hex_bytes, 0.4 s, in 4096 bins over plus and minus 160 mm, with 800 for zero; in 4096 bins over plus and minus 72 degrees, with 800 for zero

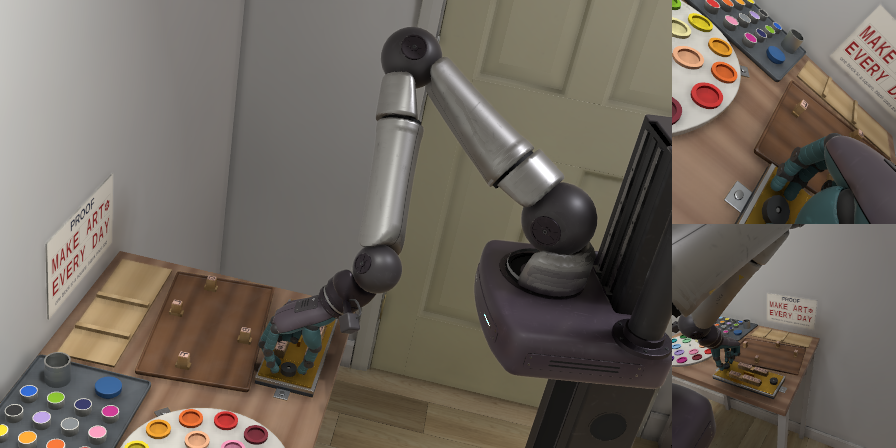R 60 966 1168, 1 100 0, -99 1 11, 29, tips 15 25 124, 24 68 126, 6 68 126, -10 40 66, -21 39 60. Base. Camera 1005, 7 51 86, 99 -14 0

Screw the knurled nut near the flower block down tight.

7EE8057FE7FC7FB2D2B4D800800800800800800800800800800800800800800800800800800
